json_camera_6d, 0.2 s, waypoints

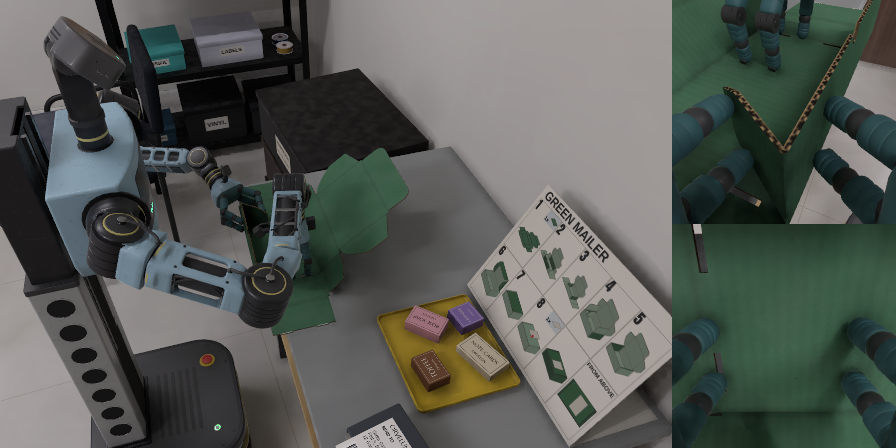R -98 87 1443, 2 74 67, -28 -64 72, 72, tips 19 -44 131, 19 44 131, -19 45 131, -19 -45 131. L -222 -13 1525, 63 70 -34, -75 44 -48, 49, tips 18 29 130, 19 -36 131, -19 -27 130, -19 26 130. Base. Camera 1815, -2 -75 -66
{"right": {"position": [-0.098, 0.087, 1.443], "rotation": [-0.960, 0.197, -0.198, -0.279, -0.637, 0.718], "gripper": 0.072, "thumb": [0.019, -0.044, 0.131], "index": [0.019, 0.044, 0.131], "middle": [-0.019, 0.045, 0.131], "ring": [-0.019, -0.045, 0.131]}, "left": {"position": [-0.222, -0.013, 1.525], "rotation": [0.187, -0.561, -0.806, -0.754, 0.445, -0.484], "gripper": 0.049, "thumb": [0.018, 0.029, 0.130], "index": [0.019, -0.036, 0.131], "middle": [-0.019, -0.027, 0.130], "ring": [-0.019, 0.026, 0.130]}, "base": [0.000, 0.000, 0.000]}

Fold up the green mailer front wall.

{"right": {"position": [-0.099, 0.092, 1.447], "rotation": [-0.958, 0.205, -0.200, -0.286, -0.630, 0.722], "gripper": 0.074, "thumb": [0.019, -0.044, 0.132], "index": [0.019, 0.045, 0.131], "middle": [-0.019, 0.045, 0.131], "ring": [-0.019, -0.046, 0.131]}, "left": {"position": [-0.222, -0.010, 1.522], "rotation": [0.170, -0.543, -0.822, -0.808, 0.401, -0.432], "gripper": 0.036, "thumb": [0.018, 0.023, 0.130], "index": [0.019, -0.029, 0.131], "middle": [-0.019, -0.022, 0.129], "ring": [-0.019, 0.021, 0.130]}, "base": [0.000, 0.000, 0.000]}
